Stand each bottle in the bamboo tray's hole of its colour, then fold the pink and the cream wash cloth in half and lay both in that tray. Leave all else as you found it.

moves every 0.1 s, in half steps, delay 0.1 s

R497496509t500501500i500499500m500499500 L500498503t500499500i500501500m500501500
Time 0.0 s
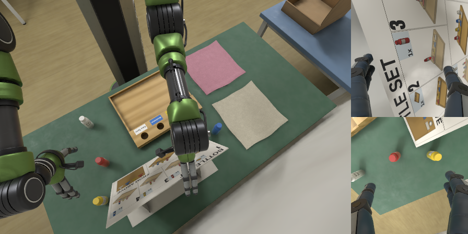C567 R419659268500600500518500402126t500425646i512574647m488574647e398572329 L511658270509588453484548586126t500575645i512426647m488426647e493599367

R495498506499496499500t500509500i500491500m500491500 L502490507497504497500t500491500i500509500m500509500
R492500503496488499500t500512500i500488500m500488500 L505480515494510495500t500488500i500512500m500512500
R487504499493478499500t500511500i500489500m500489500 L509462525490520490500t500489500i500511500m500511500
R482510496490468499500t500510499i500490499m500490499 L515446536484530485500t500489500i500511500m500511500
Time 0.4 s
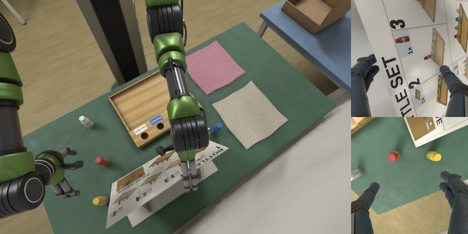C567 R418659268501600499522499402111t500435646i512563647m488563647e398572329 L512656271509587451488550586112t500565646i512436647m488436647e493600368

R479512494487460499500t500511500i500489500m500489500 L520438549481536482500t500489500i500511500m500511500
R474514492486456498500t500511500i500489500m500489500 L526438566478540479500t500489500i500511500m500511500
R474514492486454498500t500512500i500488500m500488500 L528450581481540479500t500489500i500511500m500511500
R473514491486454498500t500511500i500489500m500489500 L528466593485540481500t500489500i500511500m500511500
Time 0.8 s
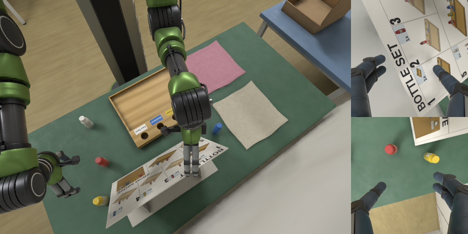C567 R415662266503600493543492410086t500448646i512551647m488551647e397580333 L515646279506580440510559580086t500552646i512449647m488449647e492608379

R471514492486454498500t500511500i500489500m500489500 L525482587495542482500t500489500i500511500m500511500
R470514497484454499500t500504500i500497500m500497500 L519492570502544483500t500497500i500502500m500502500
R465510502484454499500t500512498i500491499m500491499 L516496553508546483500t500489498i500509499m500509499
R461508510484454499500t500502500i500498500m500498500 L514500546511546483500t500497500i500502500m500502500
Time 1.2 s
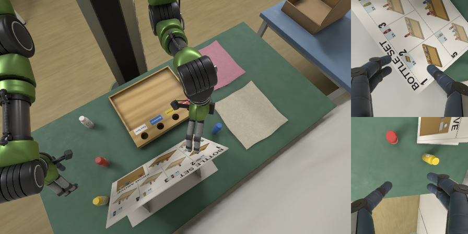C567 R410664264508599485567484428063t500460645i512540647m488540647e393592342 L519643293497578438539558572065t500541646i512459647m488459647e491616394

R457504517490456499500t500510499i500491499m500491499 L513500545514544483500t500489498i500509499m500509499
R457500522494454503500t500497500i500501500m500501500 L511502549514544483500t500502500i500499500m500499500
R460496525500454506500t500497500 L513502551514544483500i500499500m500499500
R460494528503454508500 L513502553512546484500t500505501
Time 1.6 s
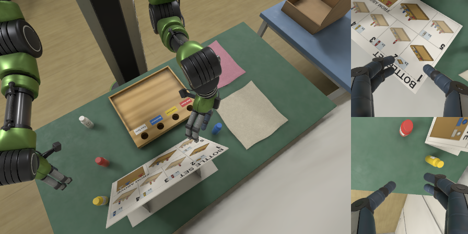C567 R403665267512598484584482449056t500463645i512536646m488536646e389601350 L521644301490583446562548562057t500537645i512463646m488463646e491618398

R457494531505454510500 L514504555512546484500
R454492537505454510500 L514504555512546484500
R452490540505454510500 L514506558512546484500
R450488544505454510500 L514508560511546483500
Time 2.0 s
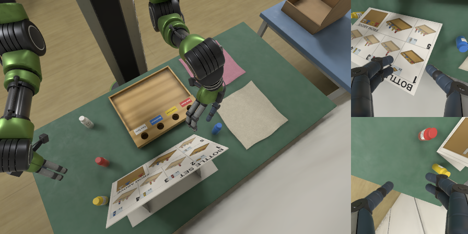C567 R396664272510599489595487473060t500461645i512538646m488538646e386607357 L524645310484588455580538546060t500539646i512462646m488462646e491619403

R448488547505454510500 L513508562512544481500
R446486551505454510500 L515510563512544481500
R446486551506454511500 L516510565514544483500
R446486551506454511500 L515510566512546484500
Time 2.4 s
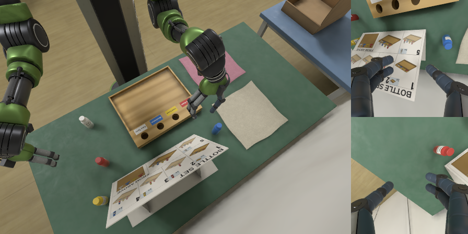C567 R387662280507600495600493499060t500461645i512538646m488538646e382613367 L526646320483593466593526525060t500539646i512462646m488462646e489621410

R446486551506454511500 L515510566512546484500
R446486551505454510500 L515510566512546484500
R452486545503458508500 L515512566512546484500
R460488537503466508500 L515512566512546484500
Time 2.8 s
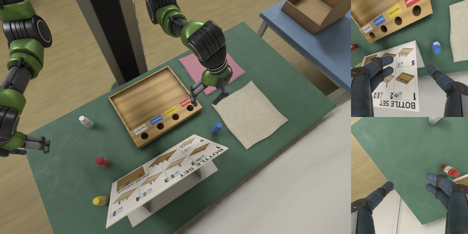C567 R378659288502600499597498526060t500461645i512538646m488538646e379618377 L529648331484596478599517501060t500539646i512462646m488462646e487623417

R474492525503478506500 L515512566511546483500
R486496515 L513510565511544483500
L513510565512544481500
L513512565514544483500
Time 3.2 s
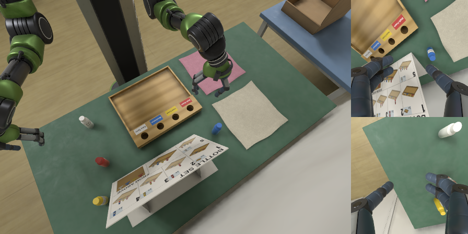C567 R375659291500600500594500535060t500461645i512538646m488538646e378619381 L531650341488598487597509479060t500539646i512462646m488462646e484623424

R499498501 L515512566512546484500
L515512566512546484500
L512510561511542486500
L510508551510534487500
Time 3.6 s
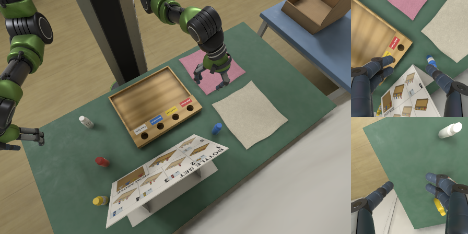C567 R375659291500600500594500535060t500461645i512538646m488538646e378619381 L534653352495600496589503454060t500539646i512462646m488462646e480623432

L507504534505522491500
hold
L502500507
hold
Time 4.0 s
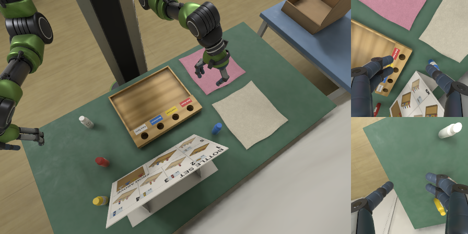C567 R375658291500600500594500535060t500461645i512538646m488538646e378619381 L535653357500600500582500443060t500539646i512462646m488462646e476623437

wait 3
L497498503
R499498504 L499498504
L499498504
L499498504
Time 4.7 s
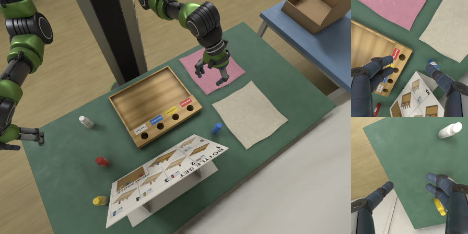C567 R375658291500600500594500535060t500461645i512538646m488538646e378619381 L535653357500600500582500443060t500539646i512462646m488462646e476623437

hold
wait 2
B500499505
B499497517
B498493533
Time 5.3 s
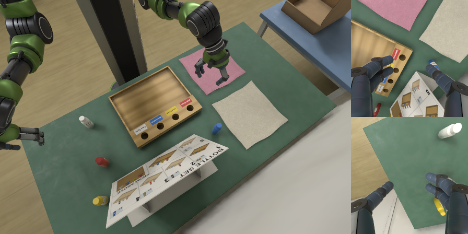C567 R375658291500600500594500535060t500461645i512538646m488538646e378619381 L535653358500600500583500444060t500539646i512462646m488462646e476623438

B498490549
B498487561
B497486569
B497485572
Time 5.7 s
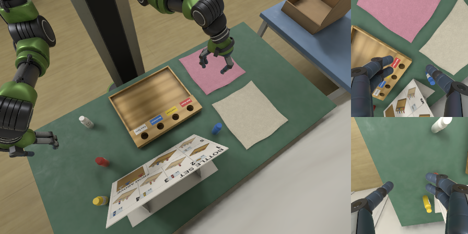C567 R394658286500600500587500549060t500461645i512538646m488538646e383619374 L542653376500600500590500457060t500539646i512462646m488462646e470623447

B498486570
B498487564
B498489554
B498492540
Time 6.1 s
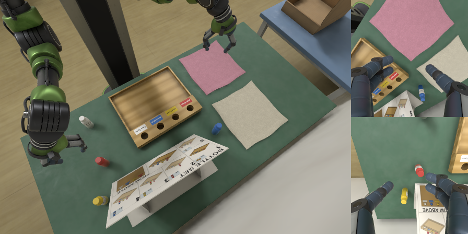C567 R416658283500600500577500564060t500461645i512538646m488538646e389619368 L546653398500600500596500474060t500539646i512462646m488462646e464623454

R499498503 B499496523
hold
hold
hold
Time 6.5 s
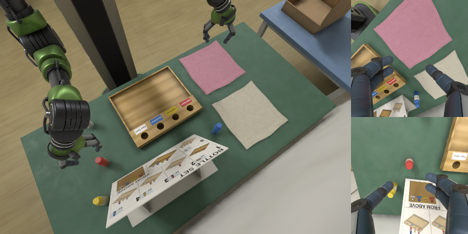C567 R426658283500600500572500569060t500461645i512538646m488538646e393619366 L546653408500600500598500481060t500539646i512462646m488462646e460623457

hold
hold
hold
R498502501 L498502501
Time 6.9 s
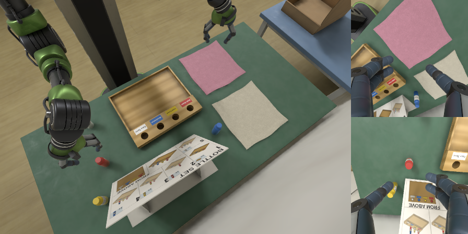C567 R426658283500600500572500569060t500461645i512538646m488538646e393619366 L546653408500600500598500481060t500539646i512462646m488462646e460623457

R499514503e501514497 L499514503e502516499
R499532503e502532499 L499532503e502534499
R499550503e500548500 L499552503e500548500
R498562501e500554500 L498562501e498554501
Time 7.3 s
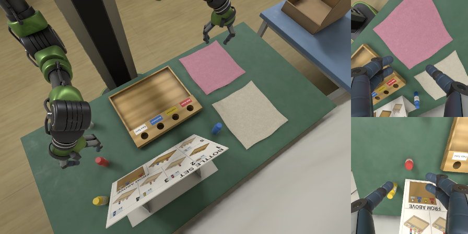C567 R426662283500600500572500569060t500461645i512538646m488538646e393623366 L546657408500600500598500481060t500539646i512462646m488462646e460627457

R498562501e500554500 L498562501e498554501
R498558501e500554500 L498558501e500554500
R498550501e501552497 L498550501e502554499
R498536501e503550497 L499536503e505552496
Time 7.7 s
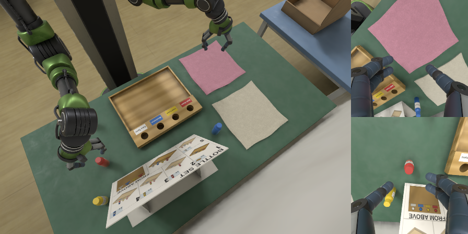C567 R426671283500600500572500569060t500461645i512538646m488538646e392630366 L546666407500600500598500481060t500539646i512462646m488462646e460634457

hold
hold
hold
R499500503
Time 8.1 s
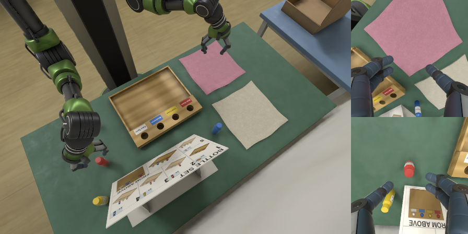C567 R426675282500600500572500569060t500461645i512538646m488538646e393636366 L546670408500600500598500481060t500539646i512462646m488462646e460640457

hold
L498500501
Rt500502500i500498500m500498500
R499514503t500505500i500495500m500495500 L497502503
R496534502 L494504507
R493566503t500505500i500495500m500495500
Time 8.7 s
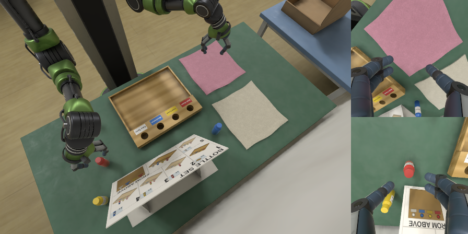C567 R426678283500600500572500569053t500465645i512534646m488534646e392636366 L546671408500600500598500481060t500539646i512462646m488462646e460640457

R491592504t500505500i500495500m500495500
R493602505t500505500i500495500m500495500 L497500503
R495594504t500505500i500495500m500495500
R499570503t500505500i500495500m500495500
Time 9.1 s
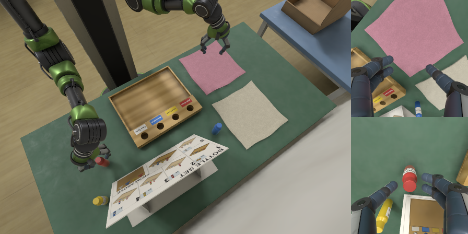C567 R425691283500600501572500569043t500470645i512530646m488530646e391637367 L546671408500600500598500481060t500539646i512462646m488462646e459640457

R498544501t500505500i500495500m500495500
Rt500505500i500495500m500495500
R498508501t500505500i500495500m500495500
Rt500504500i500495500m500495500
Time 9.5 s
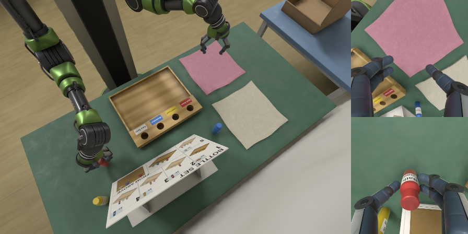C567 R425699283500600500572500569030t500476645i512523646m488523646e391637368 L546671408500600500598500481060t500539646i512462646m488462646e459640458

R499500503t500504500i500495500m500495500
Rt500499500i500495500m500495500
Rt500503499i500498499m500498499
R505486502500498500500t500512495i500492497m500492497
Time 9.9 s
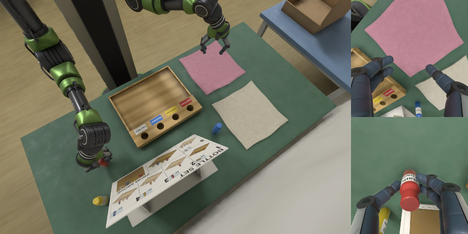C567 R425699283500600500572500569026t500477646i512520647m488520647e391637368 L546671408500600500598500481060t500539646i512462646m488462646e459640458

R515470505500494500500t500522491i500487495m500487495
R549460512500488500500t500523490i500484494m500484494
R584460523500480500500i500483494m500483494
R614466532502476499500t500520492
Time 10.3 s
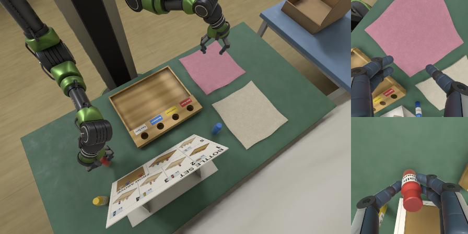C567 R429695284500600500569500572022t500480644i512520646m488520646e392637368 L546671408500600500598500481060t500539646i512462646m488462646e459640458

R628472535502474499500
R632476535502476499500
R632478535502476499500
R631478538501476497500
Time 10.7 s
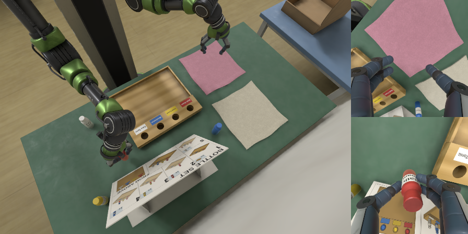C567 R451690289499600501558500581022t500480644i512520646m488520646e400635366 L546671408500600500598500481060t500539646i512462646m488462646e459640458

R628478541501476497500
R627480548501474497500
R625482553501474497500
R621484564501474497500
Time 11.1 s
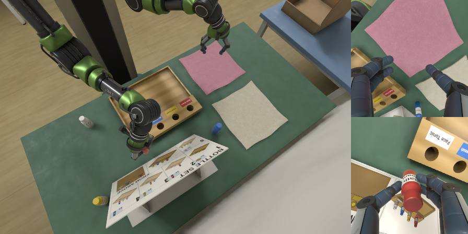C567 R475687297500600502544499590022t500480644i512520646m488520646e413630363 L546671408500600500598500481060t500539646i512462646m488462646e459640458

R615484571502474499500
R609486582502474499500
R603488589502476499500
R594492599501476497500
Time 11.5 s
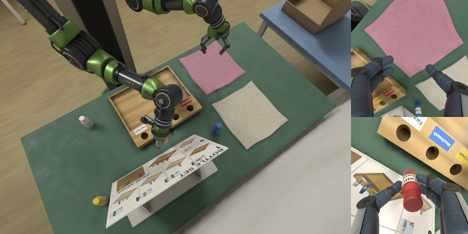C567 R494685310500600502530498595022t500480644i512520646m488520646e423625366 L546671408500600500598500481060t500539646i512462646m488462646e459640458

R584494606501476497500
R576494613501476497500
R572496617502476499500
R568496619502476499500
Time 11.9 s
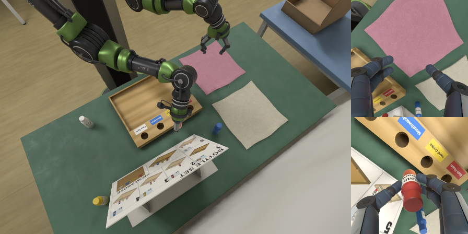C567 R507684326500600502518498598022t500480644i512520646m488520646e428623370 L546671409500600500598500481060t500539646i512462646m488462646e459640458

R567498617502476499500
R556498602501480497500i500482493m500482493
R544498583501484497500
R526498552
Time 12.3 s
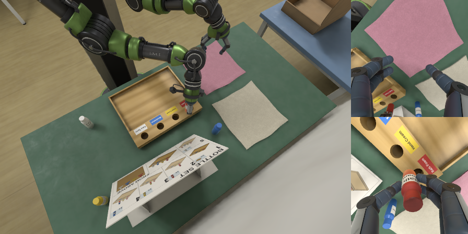C567 R519684346500600503504497600022t500480644i512520646m488519646e435620378 L546671409500600500598500481060t500539646i512462646m488462646e459640458

hold
hold
hold
R496498502
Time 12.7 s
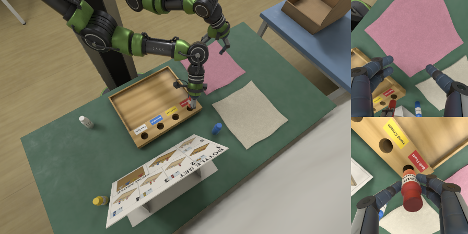C567 R520684349500600503503497600022t500480644i512520646m488519646e436619380 L546671408500600500598500481060t500539646i512462646m488462646e459640458

hold
R496504502
R493516499502498499500
R492528497504498498500
R491530495
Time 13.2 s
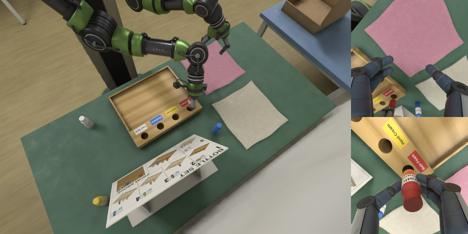C567 R520686349500600504502496600022t500480644i512520646m488519646e436620379 L546671409500600500598500481060t500539646i512462646m488462646e459640458

R495528498
R496528500
R496532502t500519493
R496538502
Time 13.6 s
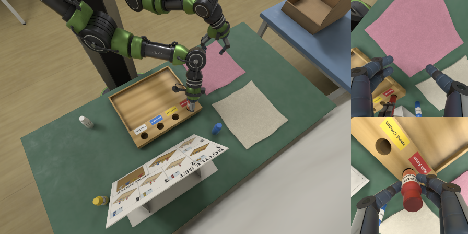C567 R520691349501600505502495600022t500480644i512520646m488519646e436620379 L546671408500600500598500481060t500539646i512462646m488462646e459640458

R498536501
R497526499
hold
hold
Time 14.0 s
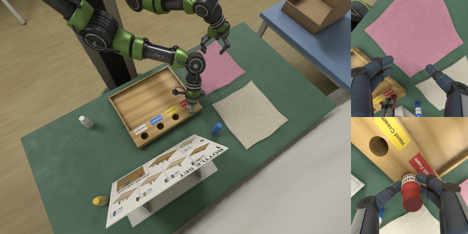C567 R520697349500600505502495600022t500480644i512519646m488519646e437618379 L546671408500600500598500481060t500539646i512462646m488462646e459640458

hold
R496498502
hold
Rt500512496i500489496m500489496 L498498501
R498496501t500502500i500498500m500498500 L499496503
Rt500499500i500501500m500501500 L499496503502500499500
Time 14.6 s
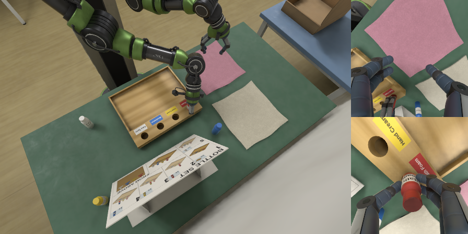C567 R520697349501600505502495600023t500480644i512520646m488519646e437618379 L546671409500600500598500481060t500539646i512462646m488462646e459640458

R498494501t500498500i500502500m500502500 L499496503
R498486501t500497500i500503500m500503500
R496468502t500494500i500507500m500507500
R496442500t500484500i500515500m500515500
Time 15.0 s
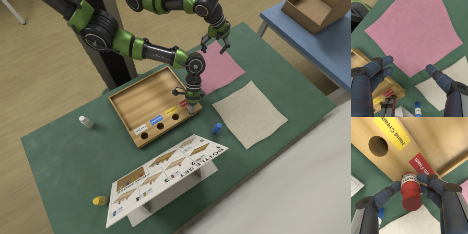C567 R520697349501600505502495600028t500477645i512522647m488522646e437618379 L546671409500600500598500481060t500539646i512462646m488462646e460640457

R496408500i500514500m500514500
R485390491t500490501m500510500
R461398471498498501500
R431428449
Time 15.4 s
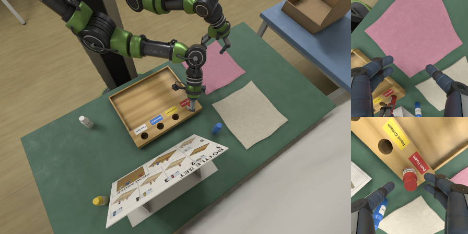C567 R519684348501600505502495600057t500462645i512536647m488536647e434621379 L546671409500600501598500481060t500539646i512462646m488462646e460640457

R407460431
R394482419498498501500
R390494416
R390498414498498501500
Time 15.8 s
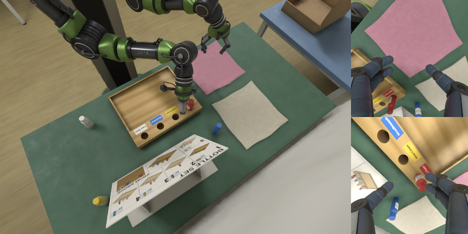C567 R507675338501600504501496600060t500461646i512537647m488537647e423628377 L546671409500600500598500481060t500539646i512462646m488462646e460640457

R390500414498498501500
R392500414498498501500
R393500411498498501500
R396500409
